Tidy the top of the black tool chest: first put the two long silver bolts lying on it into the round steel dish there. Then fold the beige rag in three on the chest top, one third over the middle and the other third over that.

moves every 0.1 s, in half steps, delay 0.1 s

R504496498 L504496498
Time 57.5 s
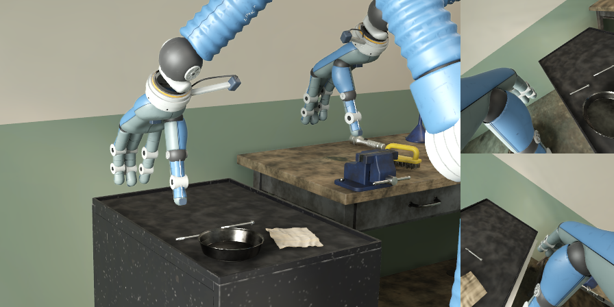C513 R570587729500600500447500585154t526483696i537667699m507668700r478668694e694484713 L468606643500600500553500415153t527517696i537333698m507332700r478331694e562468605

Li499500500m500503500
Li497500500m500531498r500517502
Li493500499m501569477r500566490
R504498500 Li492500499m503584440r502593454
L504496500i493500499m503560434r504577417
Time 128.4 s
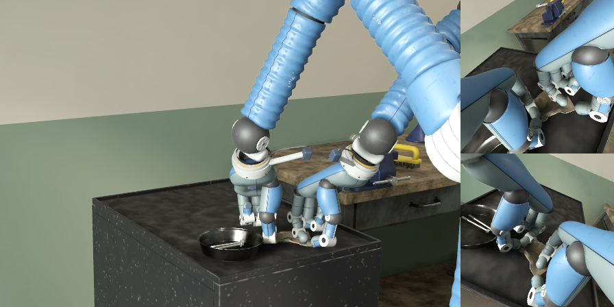C513 R554653685487598484447507585006t529552676i532598678m511570620r482564606e655516711 L530652686512599492501492400000t529437677i533415679m511430609r481434597e565489638

R504502498516502510500
R504502496518504510500
R504502496514504508500
hold
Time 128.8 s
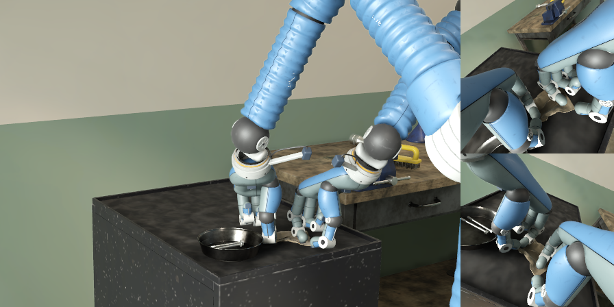C513 R554653686482598492448498586006t529552676i532598678m511570620r482564606e652515708 L530652686511599493501492400000t529437677i533415679m511430609r481434597e565489638

hold
hold
hold
R504502500502500502500t500504500i500495500
hold
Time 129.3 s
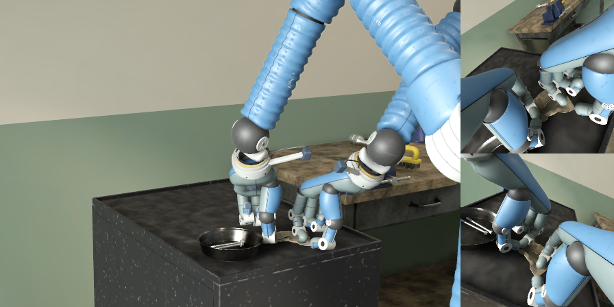C513 R554653686481598494449495586006t529552675i532598678m511570620r482564606e651515707 L530652686511599493501492400000t529437677i533415679m511430609r481434597e565489638

R504502498504500502500i500495500
R504500500504500502500t500503501i501495500
Ri501495500
R504502500504502502500t500502501i501495500
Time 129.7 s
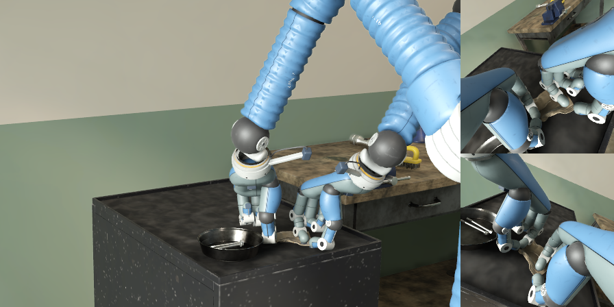C513 R554653686480598496449493586000t529557676i533591679m511570620r482564606e650515706 L530652686511599493501492400000t529437677i533415679m511430609r481434597e565489638

Rt500503500i500495500
Rt500504500i500495500
R502502500i501495500
Rt500504500i501495499
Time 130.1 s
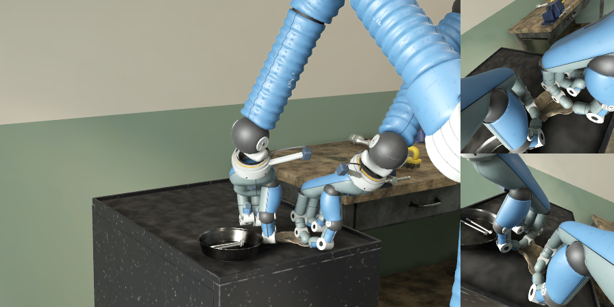C513 R554653686479598497450492586000t530560675i533586679m511570620r482564606e650516705 L530652686511599493501492400000t529437677i533415679m511430609r481434597e565489638

hold
Rt500504500
R504496500496498500500
R504492502492498498500t500499500i500499500
R504486504484498498500t500501499i500497498m500500498r500500499 L502494498
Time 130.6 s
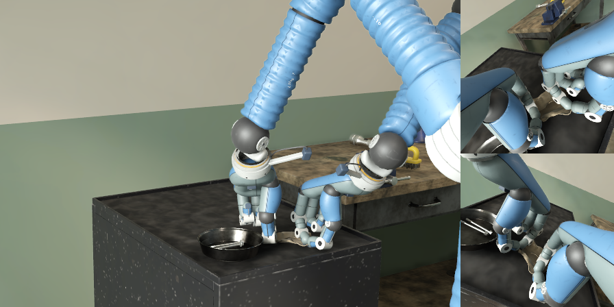C513 R554653686479598497450492586000t530562676i534583679m511570620r482564606e650515706 L530652686511599493501492400000t529437677i533415679m511430609r481434597e565489638

R504482504478500498500t500504498i500495497m500499495r500500495 L502492500
R506480504476500498500t500503499i500496498m500499495 L502488500
R506484502478500500500i500497499m500499495r500500495 L502488500
R506488500m500500495r500501496
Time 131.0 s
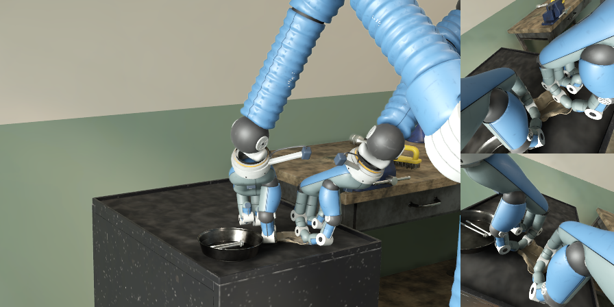C513 R554651686481597486449502586000t530561676i534583679m511569615r482564601e656515712 L530651687511599493501492400000t529437677i533415679m511430609r481434597e565489638

Rm500500496
R502496498498500500500m500501497r500501498
Rr500501499
hold
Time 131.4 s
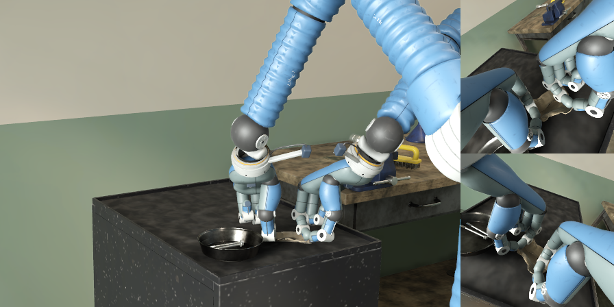C513 R554651686481597482449506586000t529561676i534583679m511570610r482566598e657515714 L530651687511599493501492400000t529437677i533415679m511430609r481434597e565488638

R504496500
R506494502496500500500 L504494502496500500500
R506490506490500500500 L502492504490500500500
R506484512480500500500 L502488510480500500500
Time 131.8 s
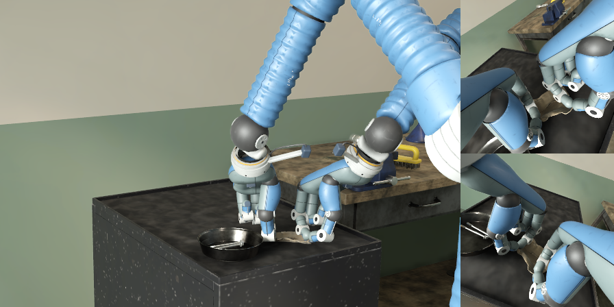C513 R554650686481596481449507586000t529561676i534583679m511570610r482566597e658515714 L530651687512599492501492400000t529437677i533415679m511430609r481434597e566488638

R508478520470500497500e553522561 L500486516472500500500
R508474526462500497500 L502484522464500499500
R507474534456500497500 L502484526460500499500e573550571
R505478536454500499500i501497498m500500498r500500499 L502486528458500499500t501497498m500500499r500500499e561558569
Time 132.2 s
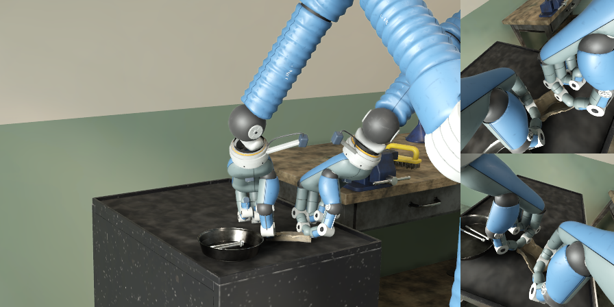C513 R555648688483593467450521584000t529561676i534582679m511570610r482566597e667517724 L529649688513597478501477403000t529437677i533415679m511430609r481434597e577492647

R501484542454500499500t501504498i501496498m500500497r500501498 L501488530458500499500t501496498i501504498m500500498r500500498e541564563
R499492542458500501500m500501496r500501497 L499494532462500499500m500499496r500499497e529568559
R499500544466500501500t501505498m500501496r500501496 L499498534468500499500t501495498m500499496r500499496e515568552
R501506540m500501496r500501496 L501504532478500502500t501496498m500499496r500499497e501556540
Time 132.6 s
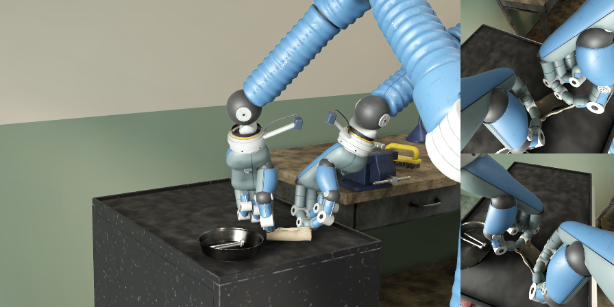C513 R555645693485582445450541576000t530561676i534582679m511571606r482567595e678527735 L529647692514589457500456410000t529437676i534415679m511429606r481433595e583500655

R503510534494500502500t500504498m500500498r500501498 L504506528490500502500e488538522
R504508524506500502500t500503499i500498499m500499501r500500501 L504506520502500502500t500498499i500503499m500500501r500500501e472514504
R504508516516500502500m500499504r500499503 L504508512512500502500m500501503r500501503e456496485
R502506510516500502500i500497498r500499503 L502504508516500502500m500501504r500501504e454490479
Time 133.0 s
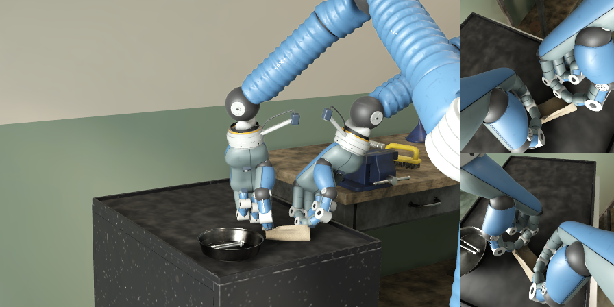C513 R555647698485580441450545574000t529561676i534582679m511571604r482568593e680530738 L529649696514586450500450413000t529437676i534415679m511429604r481432593e582503657

Rt501504498 Lt501497499
Ri501496498m500500499r500500499
Rt500503499i500497499r500500499 Lm500500502
Rm500500501r500500501
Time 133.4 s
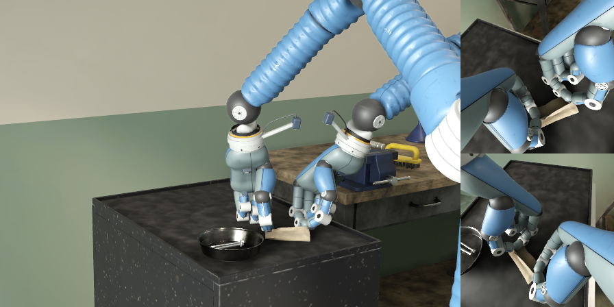C513 R555648699484583446449540576000t529561676i534582679m511571606r482567594e678528736 L529650697513589456500455411000t529437676i533415679m511429607r481433596e578500654

Rm500500502r500499502 Lr500501501
R504496498m500500503r500499502
Rr500499502
hold
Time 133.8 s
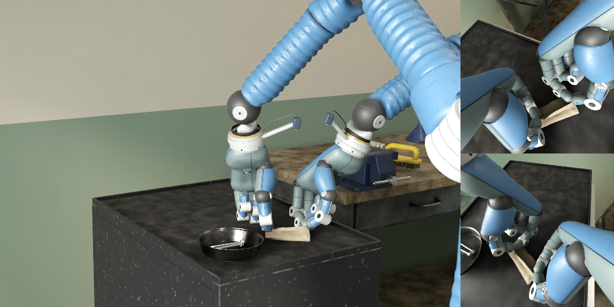C513 R555648700484583446449540576000t529561677i534582679m511570608r482566596e678528736 L529650697513589456500455410000t529437676i533415679m511430609r481434597e578500653

R504498496r500500501
hold
L502496498
hold
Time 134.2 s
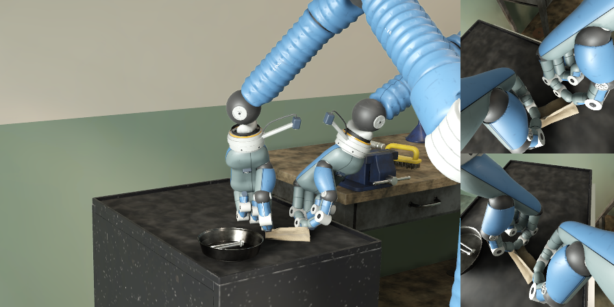C513 R555648699484583446449540576000t529561677i534582679m511570609r482566597e678528736 L529649697513589456500455410000t529437676i533415679m511430609r481434597e578500653

Lm499500501
hold
R502498500502502500500
R502500502504502500500 L504498500504500500500
R502502504508500500500 L504500500508500500500
R502504506512500500500 L504500502512500500500
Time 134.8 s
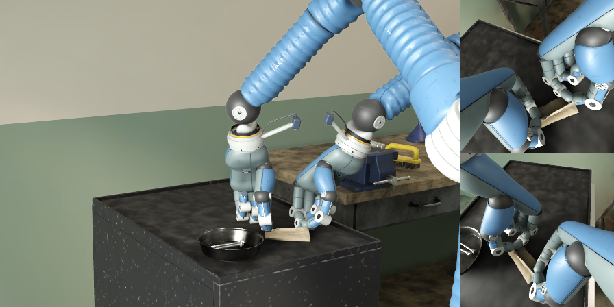C513 R555649700484583447450539577000t529561677i534582679m511570609r482566597e677527735 L529650697513589457500456410000t529437676i533415679m511430610r481434597e577499653

R502506508514500500500 L504502500512500500500
R502506508514500500500 L504502502512500500500
R502506506512500502500 L506500502512500500500
R504504504
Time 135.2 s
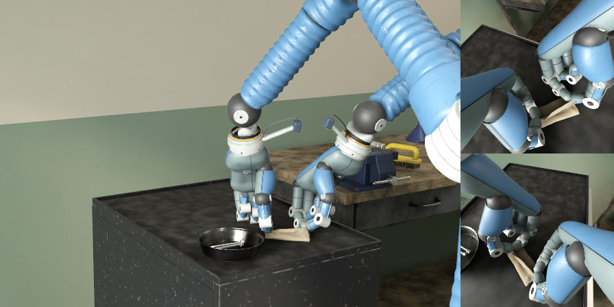C513 R555650701484587453450533580000t529561677i534582679m511570609r482566597e675525733 L529651698513592462500462408000t529437676i533415679m511430610r481434597e573497649

hold
R504498500502500500500
hold
hold
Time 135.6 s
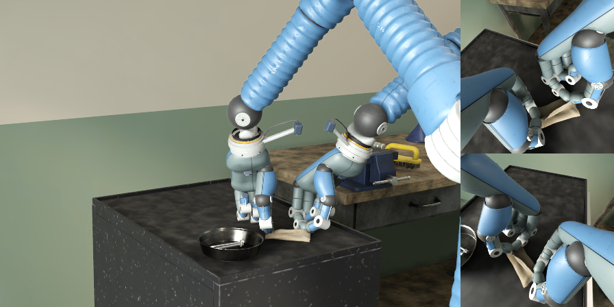C513 R555651702483588455449531580000t529561677i534582679m511570609r482566597e675525733 L529651699513593465500465407000t529437676i533415679m511430610r481434597e572496648

L502498498
hold
hold
L502498500
L502498502
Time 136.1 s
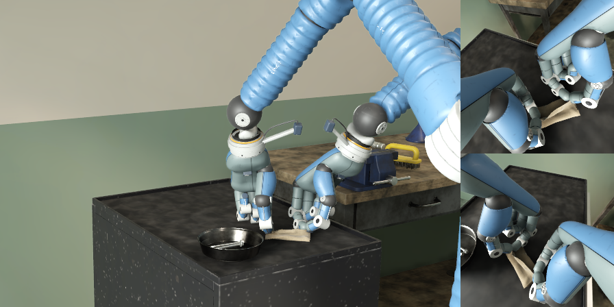C513 R554651702483588456449531580000t529561677i534582679m511570609r482566597e675525732 L529651699513593465500464407000t529437676i533415679m511430610r481434597e572496648

hold
L504498500
hold
hold
Rt500502499i500499499m499500502r500500501 Lt500498499i500501499m500500501r500500501
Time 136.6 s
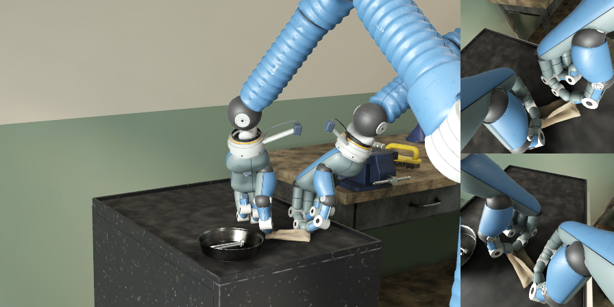C513 R554651702483588455449531580000t529561677i534582679m511570609r482566597e675525732 L529651699513593465500464407000t529437676i533415679m511430610r481434597e572496648

Rt500499499i499504499m499500503r500499504 Lt500502499i499496499m500500503r500501504
Rt500495499i499511499m500500503r500499508 Lt500506500i499491500m500500503r500501508
Rt500493500i498512500m500500504r500499508 Lt500508500i499490500m500500504r500501508
Rt500495500 Lm500500504
R504498498m500500504
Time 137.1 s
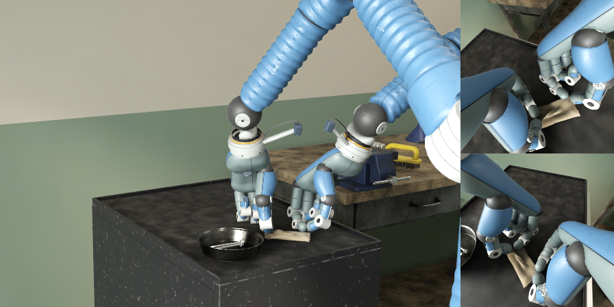C513 R554651702483588455449531580000t529556676i532594678m511570614r482565606e675525732 L529651699513593465500464407000t529444676i533406678m511430614r482436606e572496648

Ri500501500m500500504 Lm500500504
hold
Rm500500503 Lm500500503
hold
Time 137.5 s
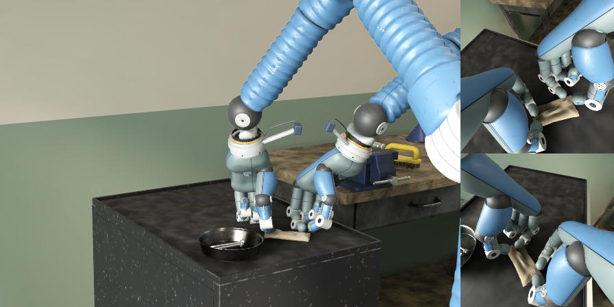C513 R555651702483588455449531580002t529555676i532596679m511570618r482565607e674525732 L529651699513593465500465407002t529445676i533405678m511430618r482436607e572496648

R504492500502500500500 L502492500504500500500i499499501
R504482502506500500500 L502484502508500500500
R506470502514500500500 L500470502514500502500
R508456500520500502500 L498456500520500502500
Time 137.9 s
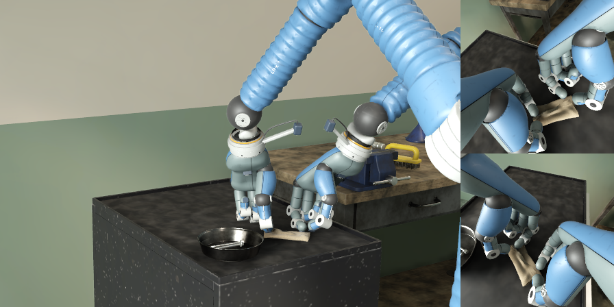C513 R555649703483589458449529581002t529555676i532596679m511570619r482565607e674523732 L529650699513594468500467405002t529445676i532404679m511430619r482436607e570494645

R516452490528500502500 L492450494528500502500i500500499e437460429
R524454480534500503500 L482452486534498501500e408460404
R528464472534500501500 L478462480534500501500e392472396
R526474474530500501500e469454449 L478474480530500501500e394488402
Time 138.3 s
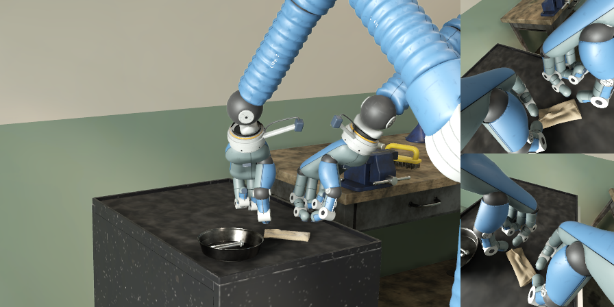C513 R557643702481594473449515585002t529555676i532596679m511570619r482565607e672512725 L527643699511598483501483402002t529445676i532404678m511430619r482436607e559486630

R520484480522500500500 L484484484522500500500
L494490492
hold
hold
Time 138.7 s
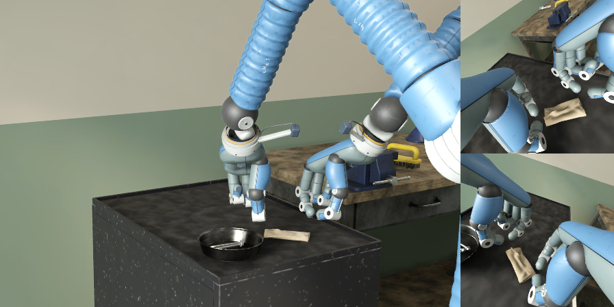C513 R559641700480596482449506586002t529555676i532596679m511570619r482565607e670508720 L524642697511599493501492400002t529445676i532404678m511430619r482436607e548484619

hold
hold
hold
hold
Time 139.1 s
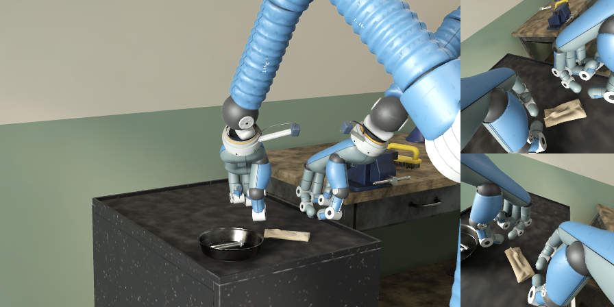C513 R559641700481596482449506586002t529555676i532596679m511570619r482565607e670508720 L524642698511599492501492400002t529445676i532404678m511430619r482436607e548484619

hold
L504496498
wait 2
R492504496502502502500t500505500i500495500 L508504492498500500500t500495500i500504500
R478512492506502504500 L514510488496500500500
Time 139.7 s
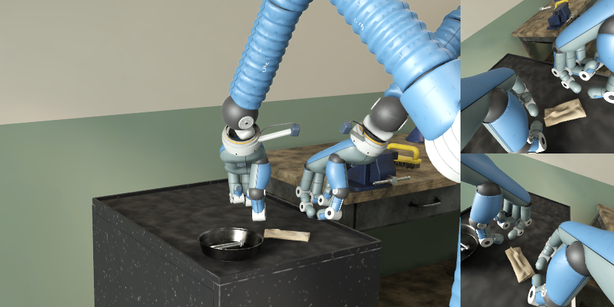C513 R559641700481596482449506586001t529556676i532595679m511570619r482565607e670508720 L524641697511599492501492400001t529444676i532405678m511430619r482436607e548484619

R460524485510504508500i500495500 L518520482494500500500i500505500
R448532483512504510500t500503500i500495500 L522524480494500502500t500497500i500505500
R452536485512506510500t500503500i500495500 L522524480492500502500t500497500i500505500
R464538487508504508500t500503500i501495500 L524524482t500497500i500505500
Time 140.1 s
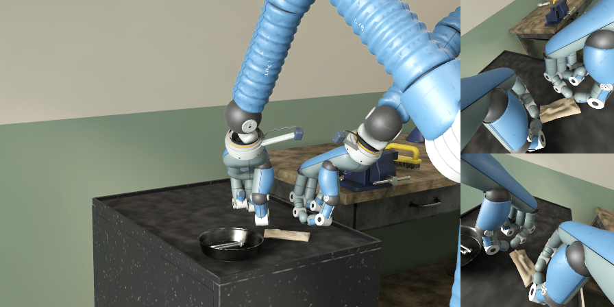C513 R552646698477596487451500587000t529561676i533588679m511570619r482565607e661513716 L527645694511599489501489401000t529439676i533411679m511430619r482436607e548485620

R480534494t500504500 L518522488494500502500t500496500i500505500
R492528496t500504500 L516522494t500496500
R498518498t500500499i500498499r500500499 L510518502500500500500t500499499i500502499r500500499e486526520
Rt500501499i500496498m500500497r500500496 L508514508504500500500t501498499i501503499m500500497r500499496e474526508
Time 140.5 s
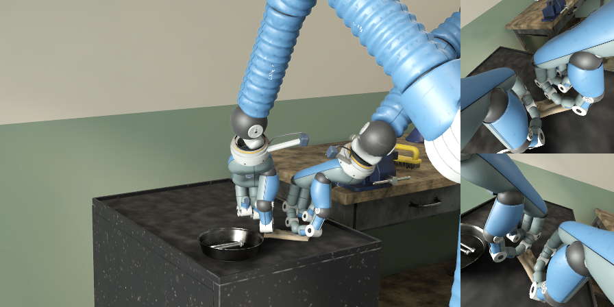C513 R549651697475596489452497588000t529563676i534586679m511570619r482565607e657517715 L529649693510599486501486401000t529437676i533414679m511430619r482436607e548486622

Rt501502499i501495498m500500495r500500495 L506508514508500500500m500501495r500500495
Rt501504499i501495498m500499495r500500495 L506504516510500500500t501496498i501505498m500501495r500500495
Rm500500495r500500495 L504502518512500500500m500500495r500500495
Rm500500495r500500495 L506500518512498500500m500500495r500500495
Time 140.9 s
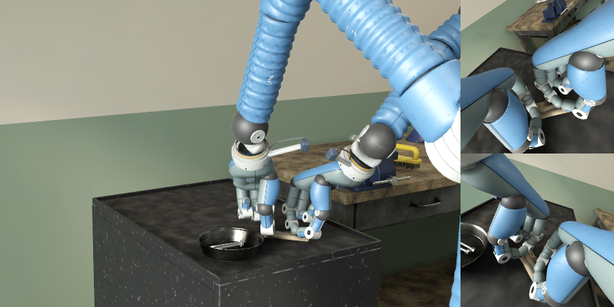C513 R549652697475596489452497588000t529563676i534584679m511570613r482565600e657518715 L530651696510599490501490400000t530437676i534416679m511431613r482435600e542489618

Rm500500495r500501495 L506502518512498500500m500500495r500499496
Rm500500495r500501496 L506502516514498500500m500500495r500499496
Rm500500495r500501496 L508504516514498500500m500500495r500499496e403564430
Rm500500495r500501496 L508504510514500498500m500500495r500499496e403570426
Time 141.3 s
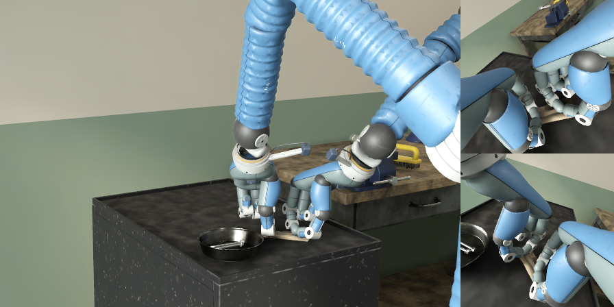C513 R549652697474596489452497588000t529563676i534584679m511570607r482566594e657518715 L530652699510599496502496400000t530436676i534416679m511430607r482434594e529495607

Rm500501496r500501497 L512504506512500498500m500499496r500499497e454542475
Rm500501497r500502498 L508502508512500498500m500499497r500498497e508508526
Rm500502498r500502498 L506502506510498500500m500498498r500498498e531490551
hold
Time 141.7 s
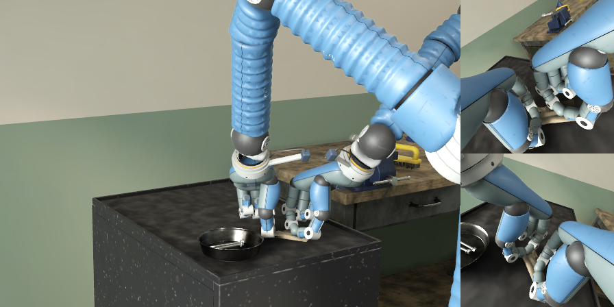C513 R549652697475596489452497588000t529563676i534584679m511571602r482568591e657518715 L530652701511599503502503400000t530436676i534416679m511429602r481432590e527497606

Rm500501499 Lm500499499
hold
hold
L506498498
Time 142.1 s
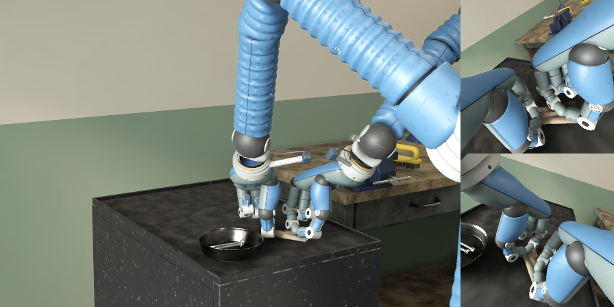C513 R549652697475596489452497588000t529563676i534584679m511572601r482569590e657518715 L530653702511599504503504400000t530436676i534416679m511428601r481431590e528496608

hold
hold
R504496504
hold
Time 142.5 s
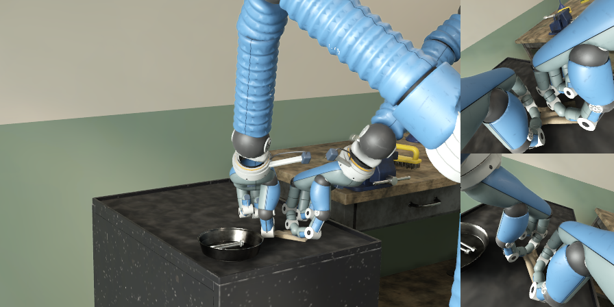C513 R549652697475596489452497588000t529563676i534584679m511572601r482569590e657518715 L530652702511599504503503400000t530436676i534416679m511428601r481431590e528496608

hold
hold
hold
R504484500t500501499i500499499m500499501r500500501 L506486498t500498499i500501498m500500501r500500501e488510492
R506470500t500492502i499509500m500500503r500498507 L506472498t500508502i499491500m500500503r500502507e492500484
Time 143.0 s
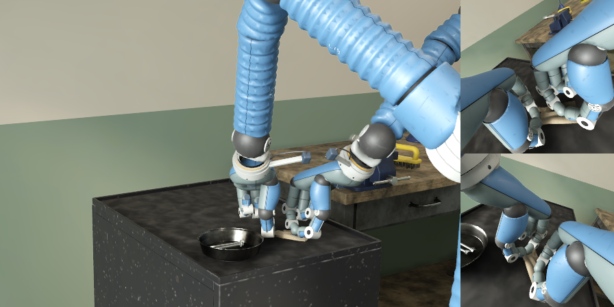C513 R549652698475596489452497588000t529563676i534584679m511572601r482569590e657518715 L530652702511599504503503400000t530436676i534416679m511428601r481431590e529496608

R510450500t500482502i498519500m500500509r500496511 L502454496t500518503i498481500m500500509r500503512e498488476
R516436500t500481500i498519499m500499511r500498509 L500438496t500520501i498481500m500502510r500500511e508476474
R526418500t500486499i498515500m499500510r500499509 L490420496t500514499i498486500m500500510r500501509e534456487
R538408503t500494499m499500509r500500507 L480408494i499493500m500500509r500502505
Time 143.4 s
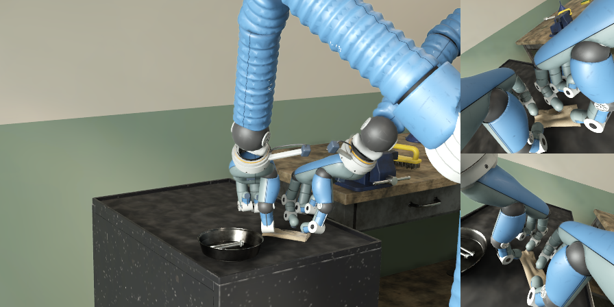C513 R550645698474596489452497588016t529545677i532603678m511571612r482565601e661511715 L529646702510599504502504400016t530454677i532396678m511429611r482433602e530492603

R546402505m500499507 L474402492t500502499m500500507r500502503
R550404507500500500500m500500503e564442507 L472404490
R542420505m500499501 L478420492
R532440503 L480440494
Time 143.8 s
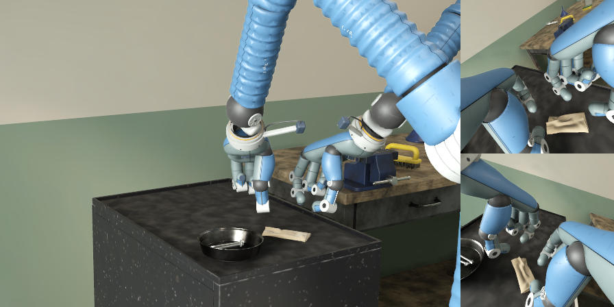C513 R556631699474596490452496588022t529541676i531608678m511571619r482565607e671501715 L525631701511599505503505400022t529458676i531392678m511430619r482435606e542480603

R518464500 L488464496
hold
hold
hold
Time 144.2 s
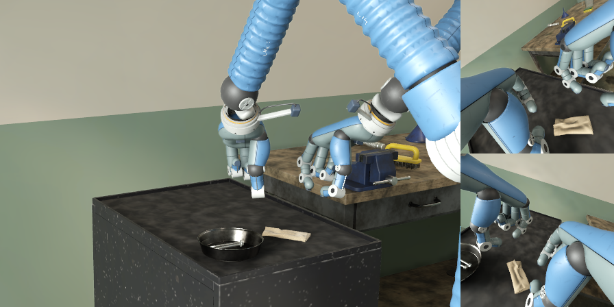C513 R559625699474596489452497588022t529542676i531608678m511570619r482565607e674498715 L523626700511599504503504400022t530458676i531392678m511430619r482435606e548477605

R506496500
hold
hold
hold
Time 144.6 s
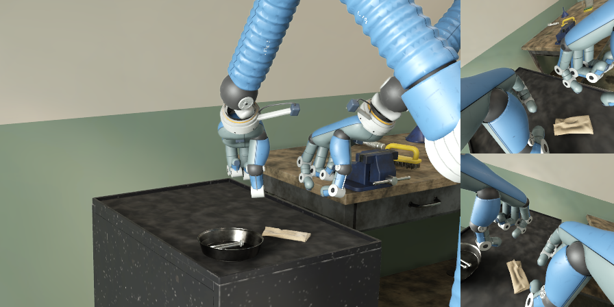C513 R559625699474596489452497588021t529542676i531608678m511570619r482565607e675498715 L523625700511599504503503400022t530458676i531392678m511430619r482435606e548477606

L504496500
L504496502
hold
hold
hold
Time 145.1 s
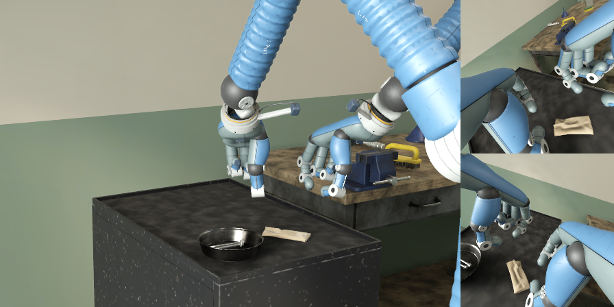C513 R559625699474596489452497588021t529542676i531608678m511570619r482565607e675498715 L523625701511599504503503400022t530458676i531392678m511430619r482435606e548477606

hold
hold
hold
hold
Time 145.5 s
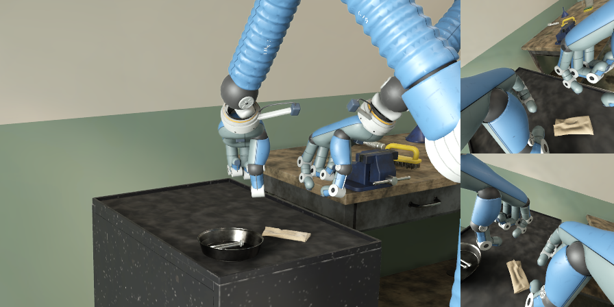C513 R559625699474596489452497588021t529542676i531608678m511570619r482565607e675498715 L523625701511599504503503400022t530458676i531392678m511430619r482435606e548477606

hold
hold
hold
hold
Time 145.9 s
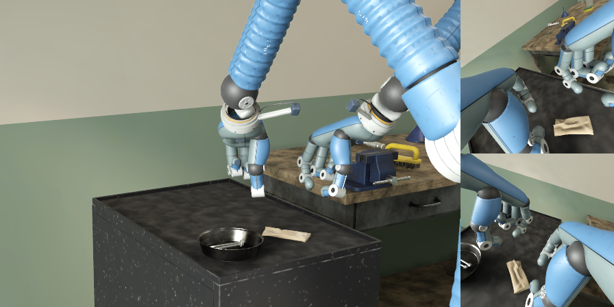C513 R559625699474596489452497588021t529542676i531608678m511570619r482565607e675498715 L523625701511599504503503400022t530458676i531392678m511430619r482435606e548477606

done
